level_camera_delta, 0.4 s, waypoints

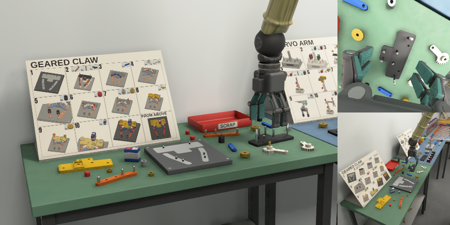R 282 365 1337, -1 100 1, 46 1 -89, 92. Base. Camera 1188, -1 24 97, 100 4 0

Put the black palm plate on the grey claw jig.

R501551501
